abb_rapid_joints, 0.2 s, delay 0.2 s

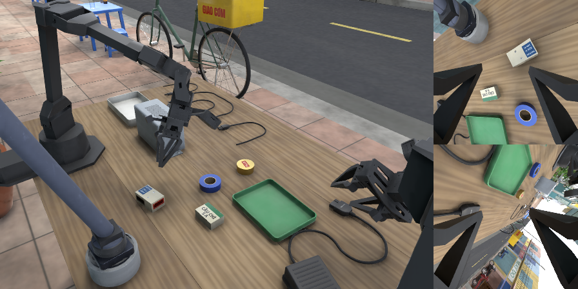R joints 11 15 112 67 62 -58, 429 -228 111, 1 83 -55, -50 48 72, 66. L joints 54 11 102 33 77 16, 187 107 121, -50 -21 -84, 35 83 -42, 66. Camera -115 -482 577, 52 66 -54, 78 -63 -1
T_ROB_R: MoveAbsJ [11.2,14.8,112.0,67.2,62.1,-58.0], vmax, fine, tool0;
T_ROB_R: g_MoveTo 66.0;
T_ROB_L: MoveAbsJ [54.5,11.3,101.8,32.9,77.1,16.0], vmax, fine, tool0;
T_ROB_L: g_MoveTo 66.0;

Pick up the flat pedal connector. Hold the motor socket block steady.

T_ROB_R: MoveAbsJ [12.7,19.8,105.4,62.1,60.4,-76.8], vmax, fine, tool0;
T_ROB_L: MoveAbsJ [63.0,17.9,94.6,19.1,81.7,8.1], vmax, fine, tool0;
